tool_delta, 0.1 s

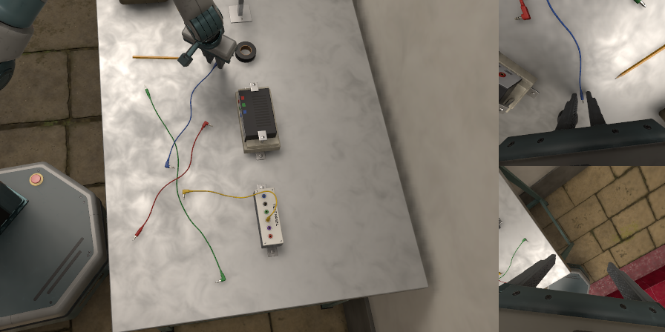R -102 967 -62, 0 100 0, -53 0 -85, 128. L 6 1155 748, 12 97 23, -88 -1 48, 22. Camera 1179, 8 93 36, 100 -8 0

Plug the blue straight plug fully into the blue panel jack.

R500500500500500500500 L502500508500500500500
